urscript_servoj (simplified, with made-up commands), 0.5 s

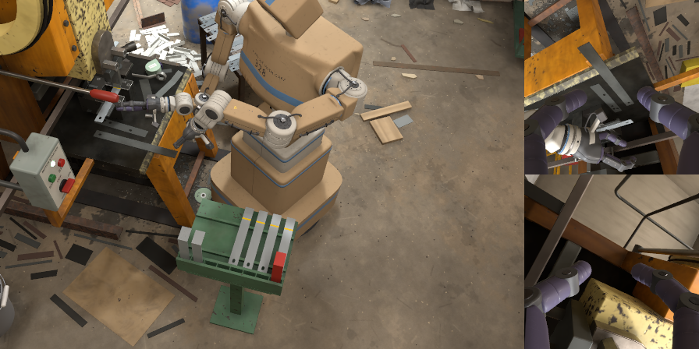R joints 14 8 -33 96 67 -9 -33, 524 -358 153, 83 -55 9, 21 46 86, 36, tips 0 -27 146, 0 26 147. L joints 99 -3 -82 66 -71 1 -15, 461 -66 175, 13 -46 -88, 99 11 9, 46, tips 0 32 146, 0 -31 147. Torso joints 321. Base. Camera 1111 885 1655, -42 -37 -83, -71 70 5
right: servoj([0.2417, 0.1410, -0.5762, 1.6766, 1.1651, -0.1621, -0.5775])
right: rq_move(181)
right: set_thumb([0.000, -0.027, 0.146])
right: set_index([0.000, 0.026, 0.147])
left: servoj([1.7227, -0.0599, -1.4284, 1.1578, -1.2389, 0.0256, -0.2547])
left: rq_move(162)
left: set_thumb([0.000, 0.032, 0.146])
left: set_index([0.000, -0.031, 0.147])
set_torso([0.321])
set_base([0.000, 0.000, 0.0000])

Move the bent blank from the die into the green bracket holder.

right: servoj([0.3149, 0.0525, -0.4279, 1.2269, 1.0982, -0.1234, -0.1012])
right: set_thumb([0.000, -0.028, 0.146])
left: servoj([1.7235, -0.0604, -1.4281, 1.1576, -1.2395, 0.0261, -0.2544])
left: rq_move(161)
left: set_thumb([0.000, 0.032, 0.145])
